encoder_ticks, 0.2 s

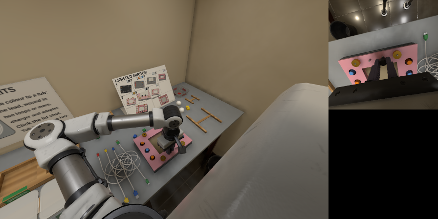R joints -19 96 84 138 82 89 60, 446 -251 74, 0 0 -100, -1 100 0, 18. Torso joints 575. Base. Head -38 40. Camera 237 -52 576, 60 -47 -65, -62 -79 0
1836,3140,3007,3613,2981,3065,2734,18,575,0,0,2048,1615,2508

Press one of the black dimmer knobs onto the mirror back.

1835,3140,3008,3614,2982,3065,2735,9,575,0,0,2048,1615,2508
